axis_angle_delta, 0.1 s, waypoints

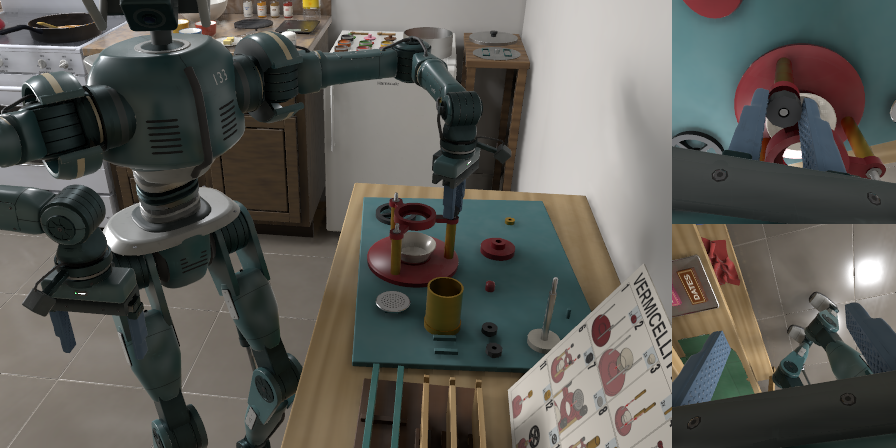R 405 -312 1014, 0 -1 -100, -72 -69 1, 96. L 416 392 990, 0 0 -100, 29 -96 0, 26. Base. Camera 1151 -480 1608, -68 53 -50, 62 78 -1

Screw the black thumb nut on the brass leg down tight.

right position: 0.0 0.0 -0.1; rotation: 0.75 0.25 -0.61 0.6
left position: -0.1 -0.1 0.0; rotation: 0.00 0.01 -1.00 31.7; gripper: 3.6
base: 0.0 0.0 0.0
